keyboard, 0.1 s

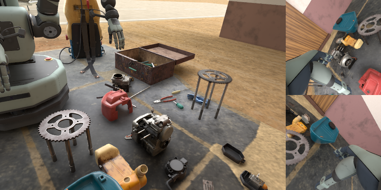R -409 270 495, 0 100 0, 50 0 -87, 81, tips 13 -10 103, 18 89 104, 3 90 105, -11 90 102. L -123 229 854, 0 100 0, -50 0 87, 81, tips 13 10 103, 18 -89 104, 3 -90 105, -11 -90 102. Camera 646, 3 51 86, 100 -6 0

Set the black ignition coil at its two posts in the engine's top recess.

-
